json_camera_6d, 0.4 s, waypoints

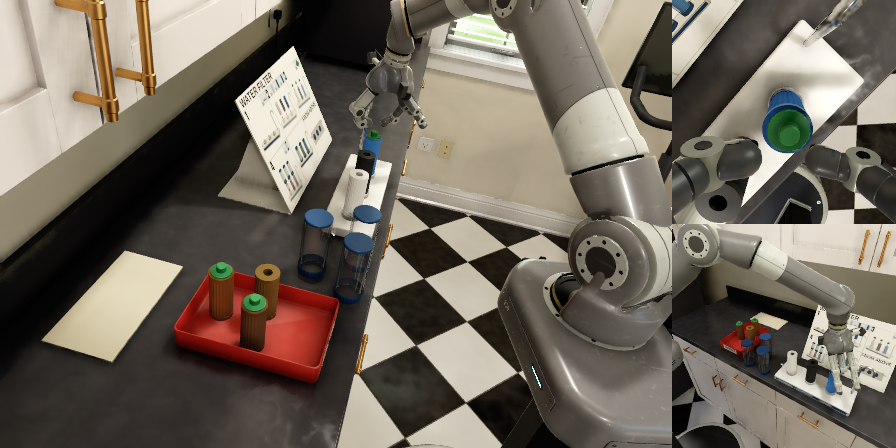R 102 -252 1261, -20 69 69, 89 -17 43, 29, tips 0 -27 158, 30 123 158, 0 25 160, -30 123 158. Camera 1640, 14 -79 -60
{"arm": {"position": [0.102, -0.252, 1.261], "rotation": [-0.415, -0.702, 0.579, 0.887, -0.170, 0.429], "gripper": 0.029, "thumb": [0.000, -0.027, 0.158], "index": [0.030, 0.123, 0.158], "middle": [0.000, 0.025, 0.160], "ring": [-0.030, 0.123, 0.158]}}

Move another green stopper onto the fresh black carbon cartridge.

{"arm": {"position": [0.026, -0.184, 1.147], "rotation": [-0.490, -0.700, 0.519, 0.843, -0.230, 0.486], "gripper": 0.029, "thumb": [0.000, -0.027, 0.158], "index": [0.030, 0.124, 0.157], "middle": [0.000, 0.025, 0.160], "ring": [-0.030, 0.125, 0.157]}}
